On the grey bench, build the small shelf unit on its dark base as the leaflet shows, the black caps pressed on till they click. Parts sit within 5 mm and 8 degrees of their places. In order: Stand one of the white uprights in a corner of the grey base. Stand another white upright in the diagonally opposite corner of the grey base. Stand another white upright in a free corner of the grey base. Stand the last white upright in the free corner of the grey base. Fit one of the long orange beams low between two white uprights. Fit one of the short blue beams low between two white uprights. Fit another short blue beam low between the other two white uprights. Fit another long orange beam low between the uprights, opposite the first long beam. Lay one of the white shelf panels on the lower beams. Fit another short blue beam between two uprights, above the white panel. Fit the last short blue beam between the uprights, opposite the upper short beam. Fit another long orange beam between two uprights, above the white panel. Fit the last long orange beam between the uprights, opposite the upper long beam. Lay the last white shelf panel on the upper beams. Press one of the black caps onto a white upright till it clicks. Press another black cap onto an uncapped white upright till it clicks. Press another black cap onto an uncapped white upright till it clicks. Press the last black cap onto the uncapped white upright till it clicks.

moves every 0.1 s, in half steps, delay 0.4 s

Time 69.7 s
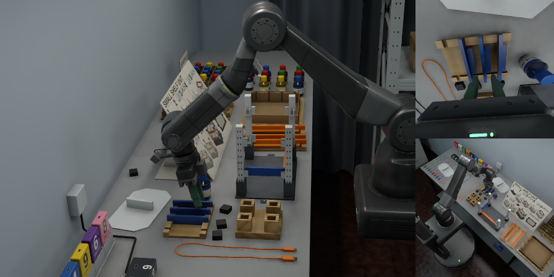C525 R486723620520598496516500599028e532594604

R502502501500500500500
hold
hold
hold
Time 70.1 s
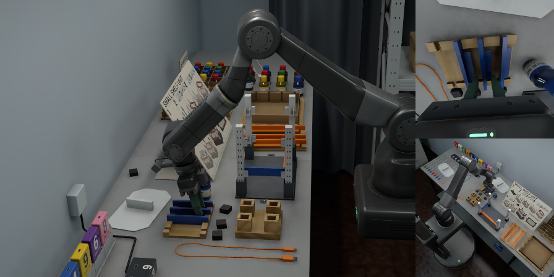C525 R486729621520598497515500599027e529598604

hold
R503486500
R503470500
R503446500
R502424501
R504396505500506500500
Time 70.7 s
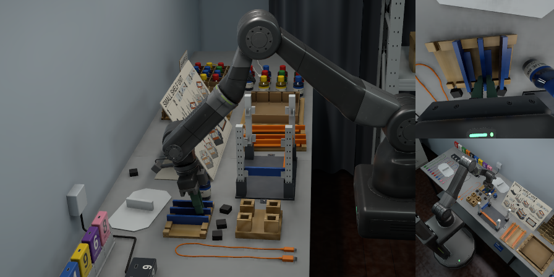C525 R486729621520598497515500599007e529598604

R510382514500514500500
R519386528500528500500
R527400541500542500500
R532418552500552500500
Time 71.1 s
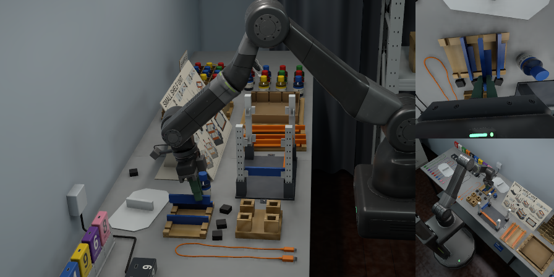C525 R486716621520598497516500599007e534592604

R536434557498558499500
R538446561498564499500
R538454564500566500500
R540456565500564500500
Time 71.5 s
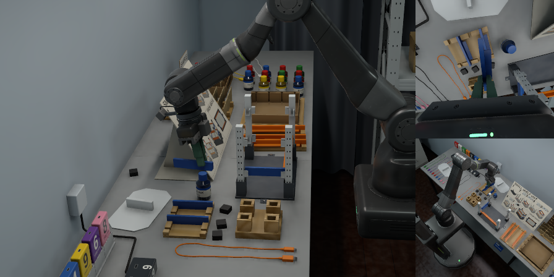C525 R490695626519598493535500594007e547578607

R537456565500564500500
R537458565500566500500
R537458565501566498500
R537456565501566498500
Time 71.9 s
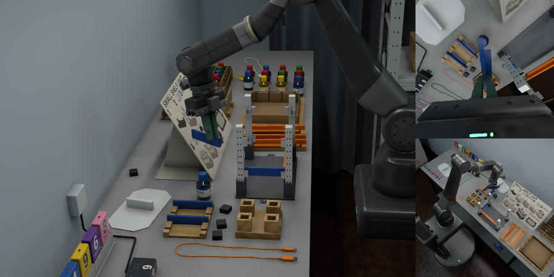C525 R498682639514598485574500568007e557570615

R537456565502564501500
R539458567502564501500
R539458567500566500500
R537456565500566500500
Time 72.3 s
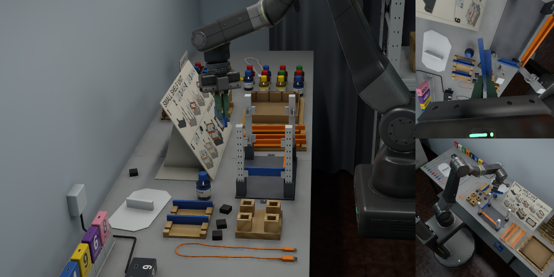C525 R506672656504598479598500518007e567566622

R537456565500566500500
R539456567500564500500
R537456568500564500500
R537458568501566498500
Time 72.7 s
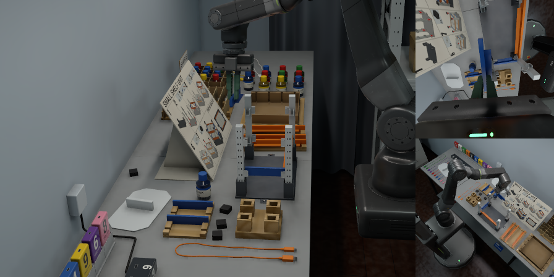C525 R514663671493598480595500469007e577562626

R539458567503566500500
R539458567502566501500
R540462568500566500500
R541480571500566500500
